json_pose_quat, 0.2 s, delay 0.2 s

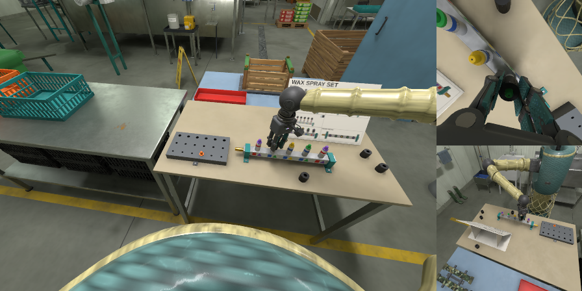R 665 -169 71, 1 0 -100, -51 86 -1, 31. Base. Camera 128 11 618, 66 10 -74, 15 -99 0
{"arm": {"position": [0.665, -0.169, 0.071], "rotation": [0.005, -0.266, 0.964, -0.003], "gripper": 0.031}, "base": [0.000, 0.000, 0.000]}

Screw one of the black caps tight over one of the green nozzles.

{"arm": {"position": [0.664, -0.169, 0.071], "rotation": [-0.002, 0.144, 0.990, 0.005], "gripper": 0.020}}
